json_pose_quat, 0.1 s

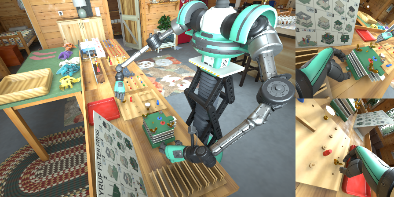R 524 -307 33, 21 -3 -98, 19 98 1, 9, tips 15 30 125, 15 64 125, 7 44 74, -10 40 66, -22 39 60. L 449 246 87, -35 -75 -56, -94 30 17, 45, tips 15 -17 124, 24 -77 125, 7 -77 125, -10 -40 66, -21 -40 59. Base. Camera 736 661 719, -33 -74 -58, -90 44 -5
{"right": {"position": [0.524, -0.307, 0.033], "rotation": [0.106, 0.097, 0.990, -0.007], "gripper": 0.009, "thumb": [0.015, 0.030, 0.125], "index": [0.015, 0.064, 0.125], "middle": [0.007, 0.044, 0.074], "ring": [-0.010, 0.040, 0.066], "little": [-0.022, 0.039, 0.060]}, "left": {"position": [0.449, 0.246, 0.087], "rotation": [0.421, 0.552, -0.688, 0.211], "gripper": 0.045, "thumb": [0.015, -0.017, 0.124], "index": [0.024, -0.077, 0.125], "middle": [0.007, -0.077, 0.125], "ring": [-0.010, -0.040, 0.066], "little": [-0.021, -0.040, 0.059]}, "base": [0.000, 0.000, 0.000]}

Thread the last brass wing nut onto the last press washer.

{"right": {"position": [0.525, -0.308, 0.023], "rotation": [0.107, 0.097, 0.990, -0.008], "middle": [0.007, 0.044, 0.075], "little": [-0.021, 0.039, 0.060]}, "left": {"middle": [0.007, -0.076, 0.125], "little": [-0.022, -0.040, 0.059]}}
